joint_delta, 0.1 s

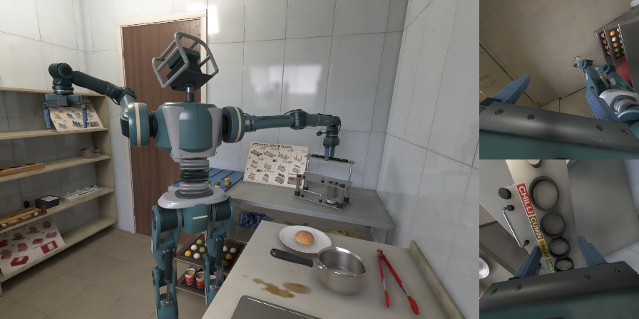R joints 77 122 -89 47 102 -87 -99, -37 -799 249, 0 -1 -100, 40 -92 1, 71. L joints 110 0 58 122 55 104 47, 154 472 425, 0 0 -100, 0 -100 0, 110. Torso joints 479. Base. Camera -1023 258 519, 88 -43 -22, -43 -90 3

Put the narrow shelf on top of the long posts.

R502500498500500501500490 B500500500
